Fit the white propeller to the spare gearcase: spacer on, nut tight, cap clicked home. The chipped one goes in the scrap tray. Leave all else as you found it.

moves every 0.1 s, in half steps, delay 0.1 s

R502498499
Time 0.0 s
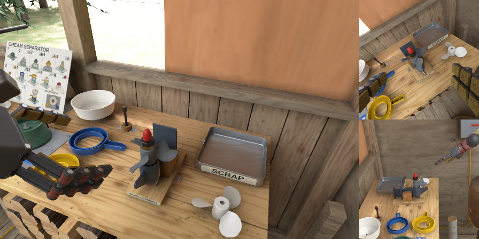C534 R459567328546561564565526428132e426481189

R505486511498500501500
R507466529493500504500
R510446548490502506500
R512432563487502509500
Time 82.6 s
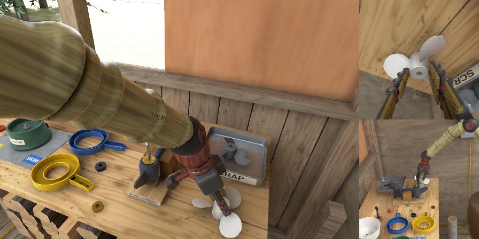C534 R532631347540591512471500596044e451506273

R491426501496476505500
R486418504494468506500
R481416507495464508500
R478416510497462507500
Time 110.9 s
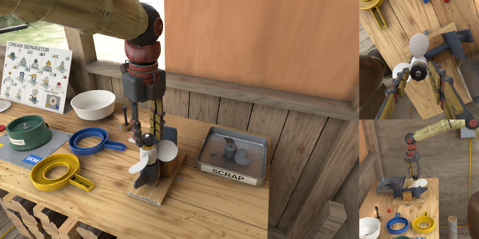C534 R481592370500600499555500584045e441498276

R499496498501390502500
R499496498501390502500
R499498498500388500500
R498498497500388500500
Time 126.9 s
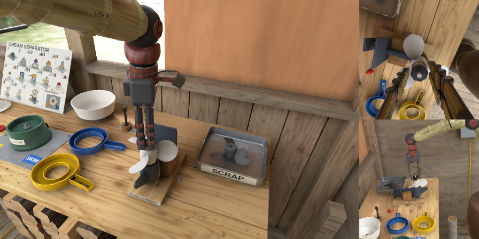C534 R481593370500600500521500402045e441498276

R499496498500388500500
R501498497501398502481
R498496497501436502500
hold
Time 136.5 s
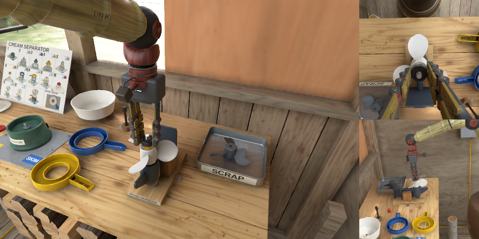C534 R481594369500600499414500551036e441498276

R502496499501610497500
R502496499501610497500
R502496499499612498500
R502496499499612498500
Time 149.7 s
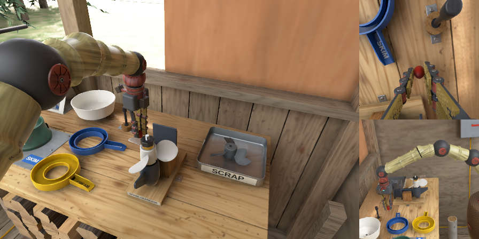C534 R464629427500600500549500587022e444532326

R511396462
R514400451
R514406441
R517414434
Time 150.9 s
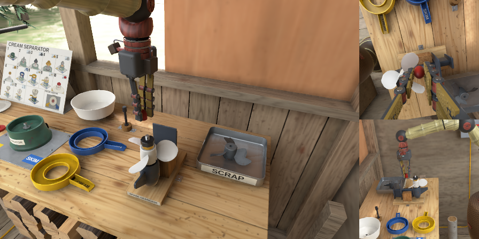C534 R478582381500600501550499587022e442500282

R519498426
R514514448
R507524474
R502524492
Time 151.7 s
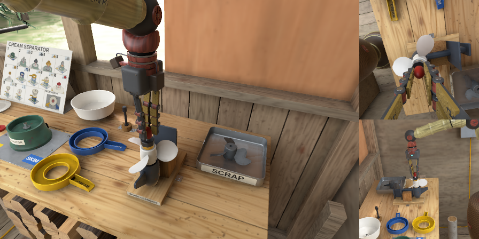C534 R481588369500600500549500587022e441497275

R499498498
hold
hold
R501502497
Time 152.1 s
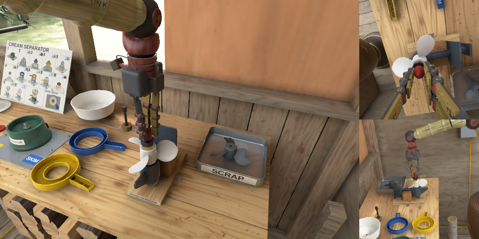C534 R481588369500600500549500587022e441498275

R501508497
R499512498
R499518498
R499524498
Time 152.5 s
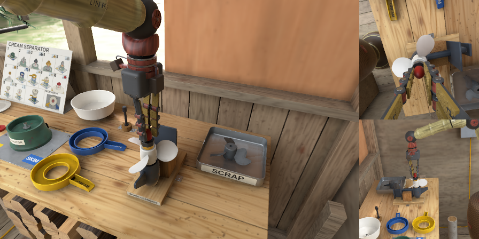C534 R481589369500600500549499587022e441498275

R501530497
R501532497
R501530497
hold
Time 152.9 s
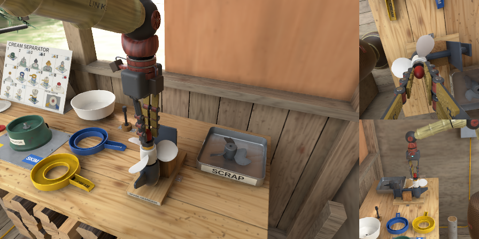C534 R481589369500600500549499587022e441498275

hold
R501514497
R501502497
R501498497
R501494497
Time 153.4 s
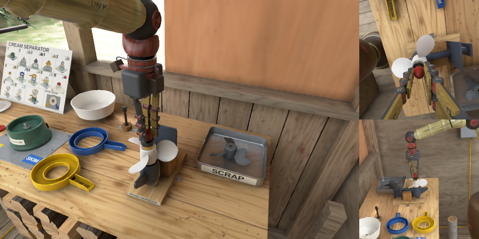C534 R481589369500600500549500587022e441498275

R501492497
R501490497
hold
hold
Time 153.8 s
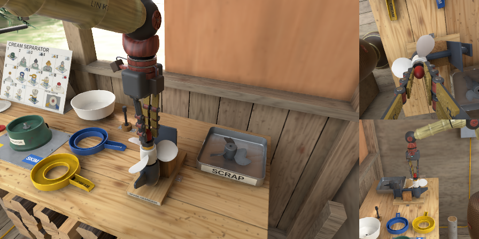C534 R481589369500600500549500587022e441498275

R501494497
R501496497500500500528
hold
hold
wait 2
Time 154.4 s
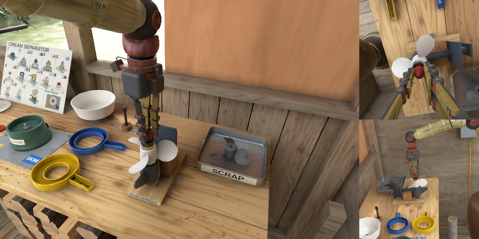C534 R481589369500600500549500587023e441498275

hold
hold
hold
hold
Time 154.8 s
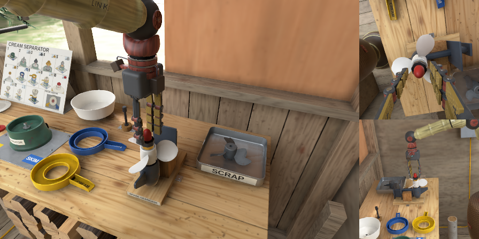C534 R481589369500600500549500587050e441498275

R498498497
R498494497500500500540
R498470497500500500540
R497444495503500498540
R492432484511500495540
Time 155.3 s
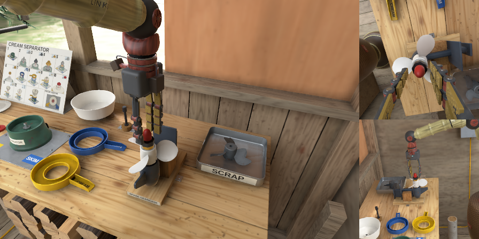C534 R481586369500600500549500587050e440497273

R487434468521500492540
R482436457529500489539
R480436454532500487500
R481440455532500487500
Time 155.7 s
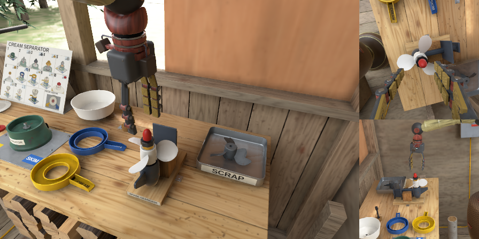C534 R478572363507598517549482585077e431492252

R482446461529500486500
R487458468522500490500
R490468478516500495500
R497482488508500497500
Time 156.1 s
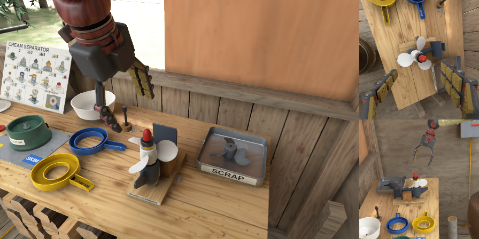C534 R475562355515592536546461580095e423492233

hold
hold
R501498497500500500500
hold
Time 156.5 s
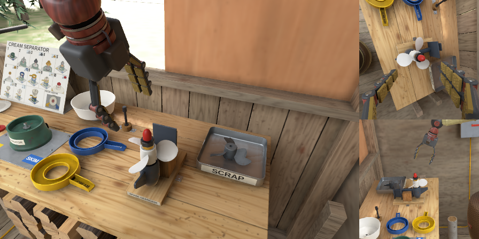C534 R474561354516591538546459579095e422492232

hold
R501496497
hold
hold
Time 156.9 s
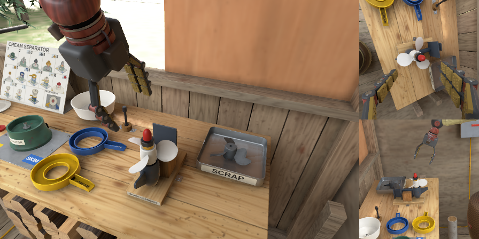C534 R474560354516591538546459579095e422492232

hold
hold
hold
hold
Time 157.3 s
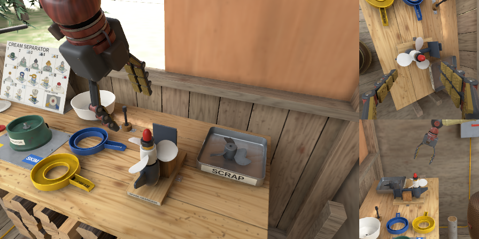C534 R474560354516591538546459579095e422492232

hold
hold
hold
hold
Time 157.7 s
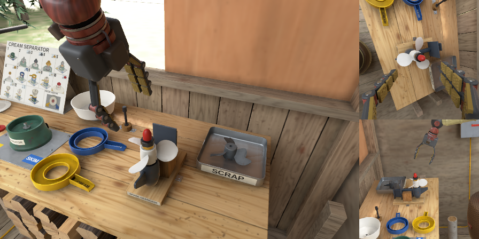C534 R474560354516591538546459579095e422492232

done
